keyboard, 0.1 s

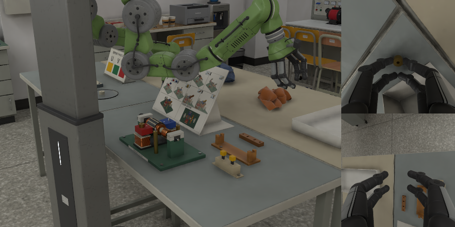R 399 367 1309, 43 90 -8, -78 32 -54, 41, tips 19 -29 147, 18 29 147, -18 29 147, -18 -29 147. L -17 669 2085, -5 98 -17, 96 0 -29, 17, tips 18 16 146, 18 -17 146, -18 -8 143, -18 7 143. Base. Camera 1488, -1 34 94, 100 2 0

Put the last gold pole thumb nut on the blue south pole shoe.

L> x15
